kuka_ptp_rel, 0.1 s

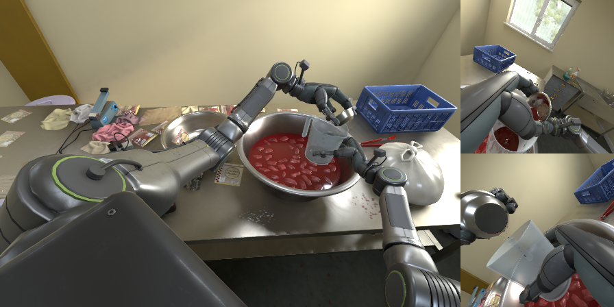R joints 53 -9 38 79 -42 0, 800 200 299, -17 96 -21, 98 17 0, 106, tips 17 -10 147, 24 114 149, 4 112 150, -15 111 145, -33 106 130. L joints 49 26 69 81 -76 20, 794 168 434, -23 -85 -47, -97 26 0, 54, tips 17 -19 148, 29 -91 149, 8 -91 149, -12 -51 66, -26 -50 60. Torso joints 877. Camera 121 57 830, 54 48 -69, 66 -75 0

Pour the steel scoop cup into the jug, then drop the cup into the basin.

R: GRIP(90.2)
L: PTP_REL {A1 0.40, A2 -0.18, A3 1.05, A4 -2.44, A5 -1.01, A6 0.32}
L: GRIP(39.2)
